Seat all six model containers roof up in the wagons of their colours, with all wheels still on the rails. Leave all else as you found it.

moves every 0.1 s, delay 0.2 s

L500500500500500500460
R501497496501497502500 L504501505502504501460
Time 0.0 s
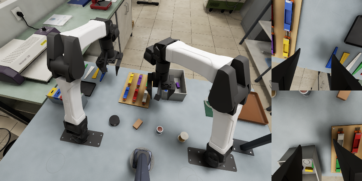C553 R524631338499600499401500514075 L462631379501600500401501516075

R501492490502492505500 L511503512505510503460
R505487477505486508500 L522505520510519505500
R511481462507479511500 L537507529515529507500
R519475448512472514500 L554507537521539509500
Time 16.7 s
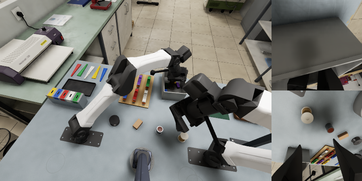C553 R544623301467591526415484450075 L557649384549586513531468590013

hold
L500505495498500501497
L500504495
L500504495498500501497
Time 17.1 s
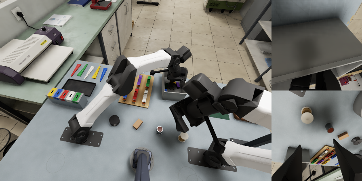C553 R544623301467591526415484450075 L556649384549586513531469590004

hold
hold
L506492496499503496500
L511482497500505491534
L512478496500506489500
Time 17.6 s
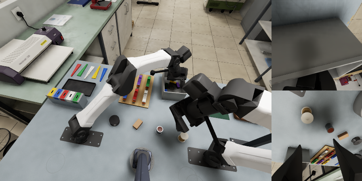C553 R544623301467591526415484450075 L556649384549586513531469590000

L511478495500507488500
hold
L507482497500505493500
L507485499501503495500
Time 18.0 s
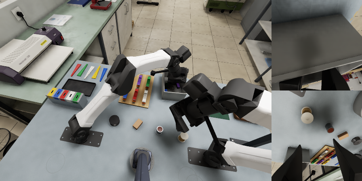C553 R544623301467591526415484450075 L557648383552585511532469589034

L506489501
L505490501501501497500
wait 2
L504499505502500498500
L503507508502499500500
L503511509501499500500
L502514509
L502517507499500501500
L501518505498501501500
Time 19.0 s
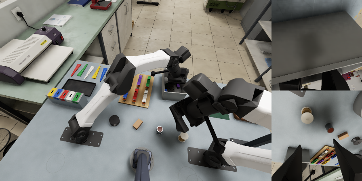C553 R544623301467591526415484450075 L558649382554584509534469589034

L500517504
L500513503498501501500
L501510502
hold
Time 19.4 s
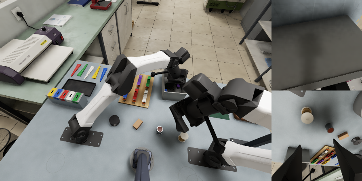C553 R544623301467591526415484450075 L558652383553585508534470589034

L502505501499501500500
L502502500500501500500
L502501500
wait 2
L502499500500500499500
L501498500500500499496
L501497500
